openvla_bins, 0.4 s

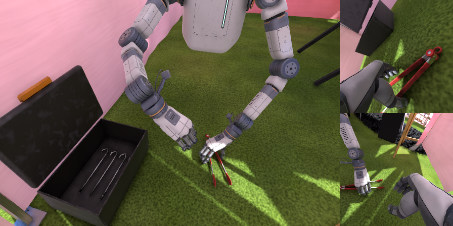R 39 77 633, 12 59 80, 86 34 -38, 42, tips 15 19 124, 21 75 125, 4 75 125, -12 76 122, -27 78 109. L 197 206 888, -1 89 45, 100 -3 8, 72, tips 16 -3 124, 21 -89 125, 4 -90 125, -12 -91 122, -28 -93 108. Camera 760, 1 -74 -67

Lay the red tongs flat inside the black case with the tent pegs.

128 128 128 128 128 128 111 128 128 128 128 128 128 128 128 128 128 128 128 128 128 128 128 126 126 128 128 128 167 127 125 128 128 133 128 128 132 128 128 132 128 128 132 129
